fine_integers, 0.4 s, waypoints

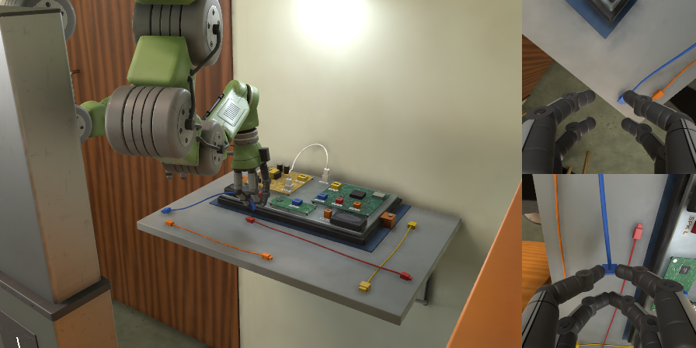R 394 -106 92, 3 -16 -99, 98 18 0, 9, tips 19 -11 144, 18 14 145, -18 4 146, -18 -5 145. L 388 160 111, -3 4 -100, -72 -69 0, 31, tips 19 24 147, 18 -24 147, -18 -24 146, -18 24 146. Base. Camera -490 -776 618, 74 55 -38, 59 -81 0
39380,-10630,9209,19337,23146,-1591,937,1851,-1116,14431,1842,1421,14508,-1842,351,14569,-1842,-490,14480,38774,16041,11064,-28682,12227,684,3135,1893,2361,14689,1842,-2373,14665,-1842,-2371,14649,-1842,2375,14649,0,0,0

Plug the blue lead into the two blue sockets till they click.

42186,-8196,9941,19408,26851,2001,0,1848,2739,11573,1842,-3885,9661,-1842,-4756,8977,-1842,4460,9238,35442,16461,9641,-26611,14875,2394,3148,1893,2357,14690,1842,-2442,14619,-1842,-2335,14654,-1842,2337,14654,7,-7,1
